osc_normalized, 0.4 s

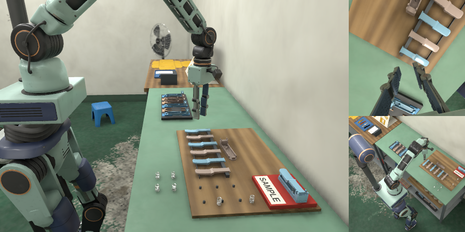R 541 102 87, -1 1 -100, -69 -72 0, 35. Base. Camera 394 -793 435, 5 93 -38, 100 -5 0

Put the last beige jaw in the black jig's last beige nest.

[0.253, -0.500, -0.005, -0.012, -0.007, -0.735, 0.49, 0.000, 0.000, 0.000]
